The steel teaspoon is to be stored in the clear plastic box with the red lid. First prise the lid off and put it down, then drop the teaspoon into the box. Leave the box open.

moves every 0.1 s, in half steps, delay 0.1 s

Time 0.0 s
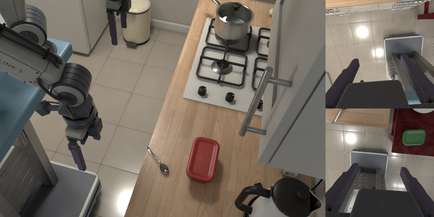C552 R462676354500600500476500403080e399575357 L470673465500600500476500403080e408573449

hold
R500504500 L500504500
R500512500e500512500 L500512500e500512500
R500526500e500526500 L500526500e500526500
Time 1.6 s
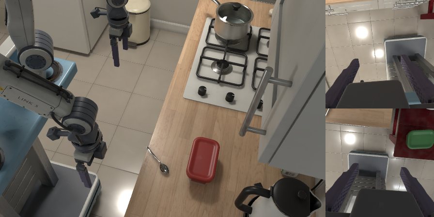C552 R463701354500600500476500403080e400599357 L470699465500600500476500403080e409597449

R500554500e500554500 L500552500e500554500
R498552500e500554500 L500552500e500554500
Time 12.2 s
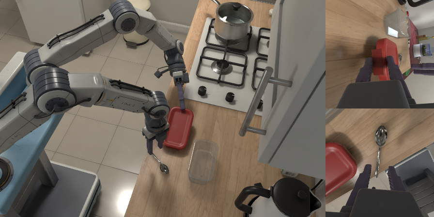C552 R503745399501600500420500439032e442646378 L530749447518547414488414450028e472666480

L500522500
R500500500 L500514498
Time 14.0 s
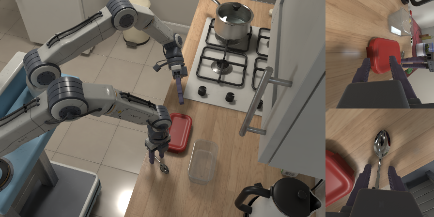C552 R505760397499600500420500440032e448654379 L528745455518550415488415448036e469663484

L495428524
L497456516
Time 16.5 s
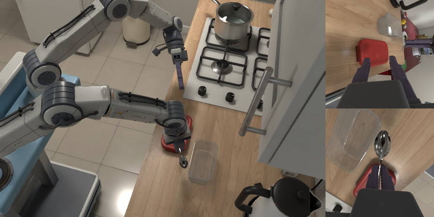C552 R526737395518597516404521481005e447650372 L527731460518550415488415448036e464656484

R590494488527560477500
R588494487527558479500
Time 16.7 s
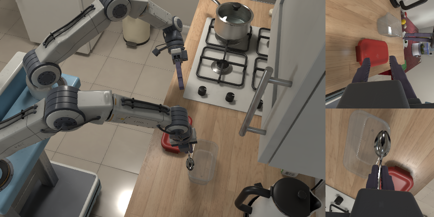C552 R534737394527594520404527500005e449652370 L527731460518550415488415448036e464656484

R576494489524550480500
R559496489519538486500
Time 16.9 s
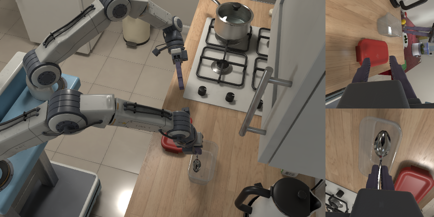C552 R543736393538590522408533523005e451655369 L527731460518550415488415448036e464656484

R536496493512524490500
R517498495
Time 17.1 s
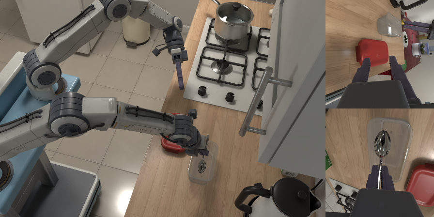C552 R547736392542588522411534531005e451656368 L527731460518550415488415448036e464656484

hold
hold
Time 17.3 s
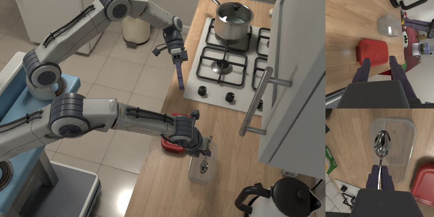C552 R548736392544587522413535534005e451656368 L527731460518550415488415448036e464656484

hold
R500510500
R500522500
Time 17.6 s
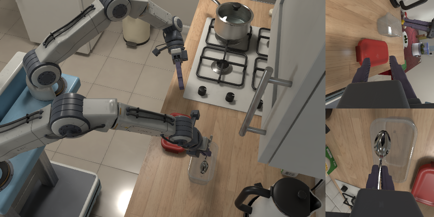C552 R548736392544587522413535534005e451656368 L527731460518550415488415448036e464656484

R500546500
R500562500498502500500
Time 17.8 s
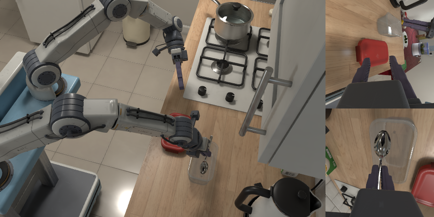C552 R548738392544587522413535534005e452658368 L527731460518550415488415448036e464656484

R500572500496502501500
R500570500491502502500
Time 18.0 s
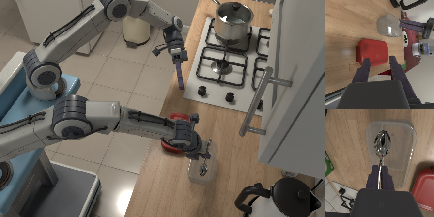C552 R548744392544587522413535534005e454660369 L527731460518550415488415448036e464656484

R500558500480500506500
R500544500468500508500
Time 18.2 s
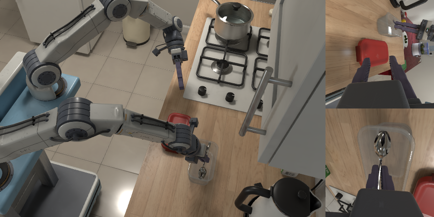C552 R548748392543588520413535534005e454662369 L527731460518550415488415448036e464656484

R500534500459500510500
R500526498457500510500
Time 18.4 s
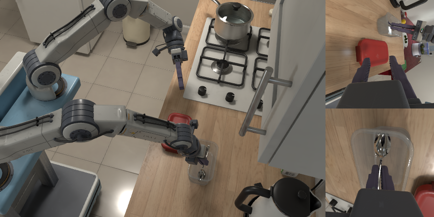C552 R548753392541590514412536531005e456666372 L527731460518550415488415448036e464656484

R501520496464500507500
R501514496474500505500
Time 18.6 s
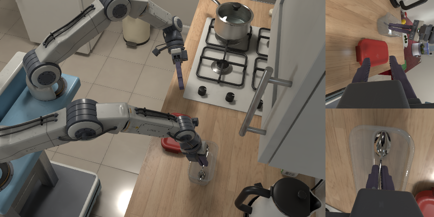C552 R548755392538592502411536526005e457670375 L527731460518550415488415448036e464656484

R500506498485500503500
hold
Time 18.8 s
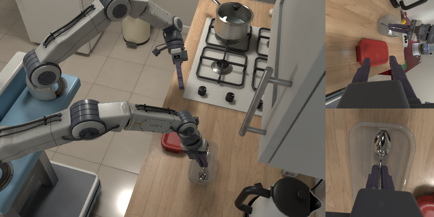C552 R548757391536593493410537523005e458675379 L527731460518550415488415448036e464656484

R498500500498500500500
hold
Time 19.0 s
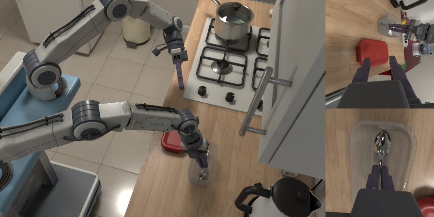C552 R548757391536593491410537522005e458676379 L527731460518550415488415448036e464656484

hold
R500500500
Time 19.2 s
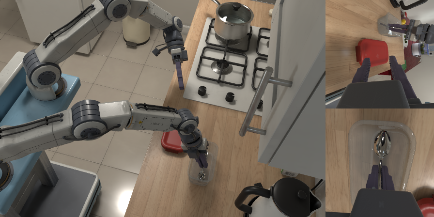C552 R548757391536593491410537522005e458675379 L527731460518550415488415448036e464656484

R500500500500500500513
hold
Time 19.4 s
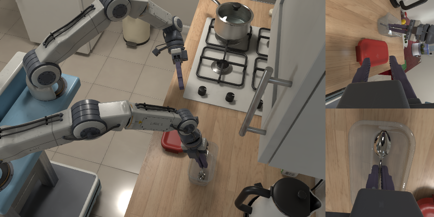C552 R548757391536593491410538522005e458675379 L527731460518550415488415448036e464656484

hold
hold
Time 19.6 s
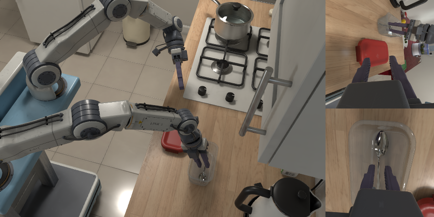C552 R548757391536593491410537522018e458675379 L527731460518550415488415448036e464656484

R498494500
R494484501
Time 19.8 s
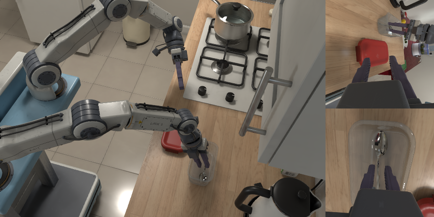C552 R548757391536593491410537522018e458675379 L527731460518550415488415448036e464656484

R485462503
R476436507
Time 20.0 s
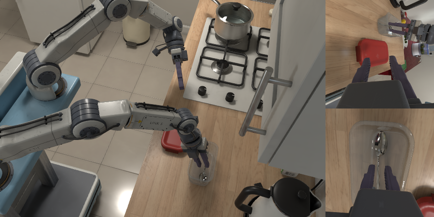C552 R548756391536593491410537522018e457674379 L527731460518550415488415448036e464656484

R467412510
R461400511
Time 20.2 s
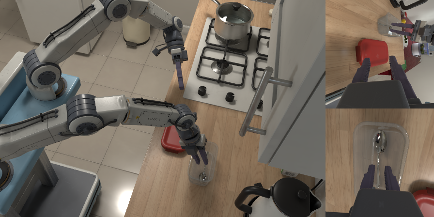C552 R545748392537593491410538522018e454666379 L527731460518550415488415448036e464656484

R459396510
R460398508
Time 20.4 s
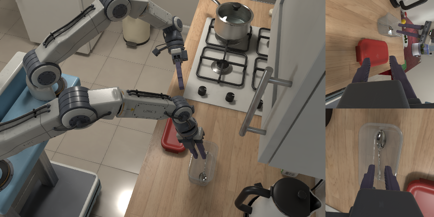C552 R542741393537593491410538522018e452662379 L527731460518550415488415448036e464656484

R464412507
R473434505
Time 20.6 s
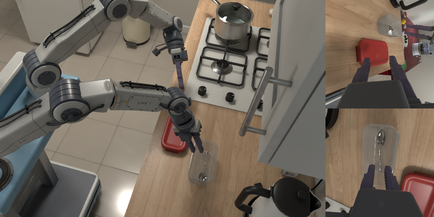C552 R539733394537593491410538522018e449656379 L527731460518550415488415448036e464656484

R483460505
hold
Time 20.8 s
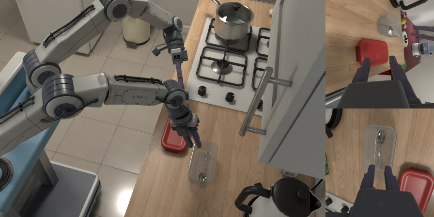C552 R537727394537593491410538522018e446651378 L527731460518550415488415448036e464656484

hold
R500498500
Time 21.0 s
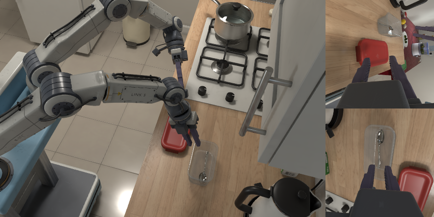C552 R536726394537593491410538522018e445650378 L527731460518550415488415448036e464656484

hold
hold
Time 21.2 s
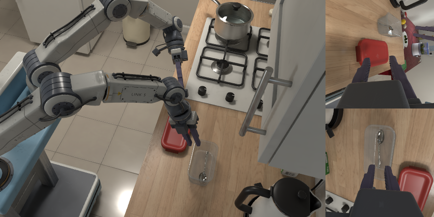C552 R536726394536593491410538522018e445650379 L527731460518550415488415448036e464656484

hold
hold
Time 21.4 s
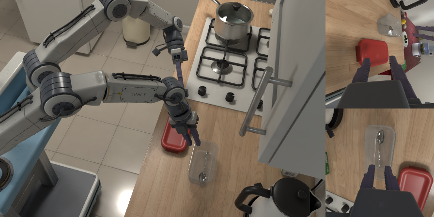C552 R536726394536593491410537522018e445650378 L527731460518550415488415448036e464656484

hold
hold
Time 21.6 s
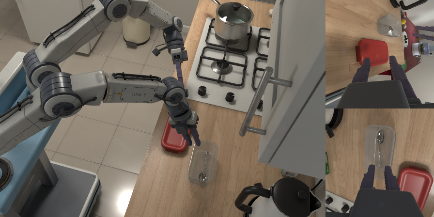C552 R536726394536593491410537522018e445650378 L527731460518550415488415448036e464656484

hold
hold
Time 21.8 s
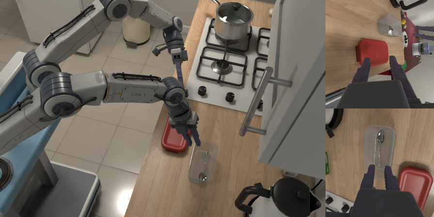C552 R536726394536593491410537522018e445650378 L527731460518550415488415448036e464656484

done
